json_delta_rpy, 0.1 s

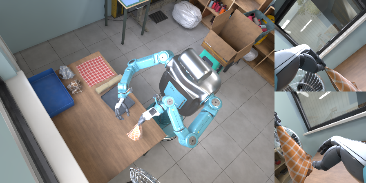R 561 -85 207, 6 91 -41, 99 0 14, 36, tips 15 22 124, 21 72 125, 4 72 125. L 561 46 372, 50 0 -86, -86 0 -50, 0, tips 10 -40 124, 21 -43 123, 9 -51 127. Base. Camera 948 261 1505, -39 -31 -87, -78 61 13

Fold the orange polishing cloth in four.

{"right": {"position": {"x": 0.6, "y": -6.0, "z": -5.5}, "rotation": {"roll": 2.4, "pitch": 0.8, "yaw": 0.3}}}
